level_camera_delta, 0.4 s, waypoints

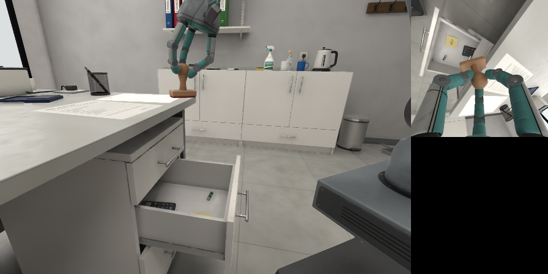R -52 0 491, -34 94 7, -92 -35 19, 25, tips 0 -20 146, 18 10 147, -19 10 147. Camera 528, 0 33 95, 100 -1 0

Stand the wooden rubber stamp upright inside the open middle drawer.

R571581608500526499485t500511495i483492492m517491491
